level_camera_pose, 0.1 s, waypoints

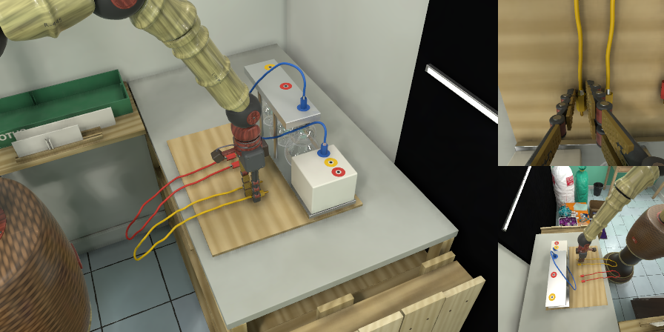R -37 904 865, 4 100 1, -35 0 93, 16. Camera 1773, -4 68 73, 100 6 0
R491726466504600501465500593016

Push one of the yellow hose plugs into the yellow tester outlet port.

R492716465495599510501490599000
